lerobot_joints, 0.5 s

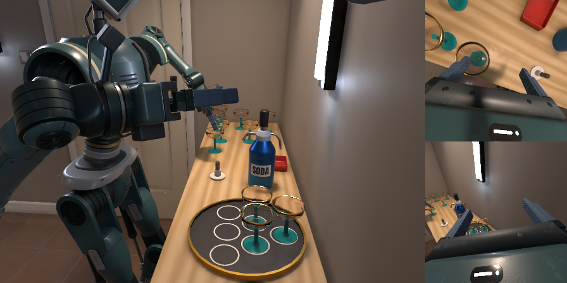R joints -7 58 45 108 -54 66 -59, 418 -396 480, 68 73 -7, 71 -64 28, 110. L joints 53 114 -89 138 -130 43 59, 267 437 165, 37 10 -92, 26 -97 0, 110. Torso joints 483. Base. Camera 517 -821 588, -19 91 -37, 98 20 -1
{"right_j1.pos": -7.3, "right_j2.pos": 58.5, "right_j3.pos": 45.3, "right_j4.pos": 107.8, "right_j5.pos": -54.5, "right_j6.pos": 66.2, "right_j7.pos": -58.6, "right_grip.pos": 100, "left_j1.pos": 52.7, "left_j2.pos": 114.2, "left_j3.pos": -89.0, "left_j4.pos": 138.3, "left_j5.pos": -129.7, "left_j6.pos": 42.8, "left_j7.pos": 59.1, "left_grip.pos": 100, "t1.pos": 483.4, "forward.pos": 0.0, "left.pos": 0.0, "turn_left.pos": 0.0}

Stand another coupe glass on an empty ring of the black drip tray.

{"right_j1.pos": -7.3, "right_j2.pos": 58.5, "right_j3.pos": 45.3, "right_j4.pos": 107.8, "right_j5.pos": -54.5, "right_j6.pos": 66.2, "right_j7.pos": -58.6, "right_grip.pos": 100, "left_j1.pos": 51.7, "left_j2.pos": 115.7, "left_j3.pos": -95.1, "left_j4.pos": 130.4, "left_j5.pos": -131.5, "left_j6.pos": 35.5, "left_j7.pos": 60.1, "left_grip.pos": 100, "t1.pos": 483.5, "forward.pos": -0.2, "left.pos": 0.0, "turn_left.pos": 0.0}
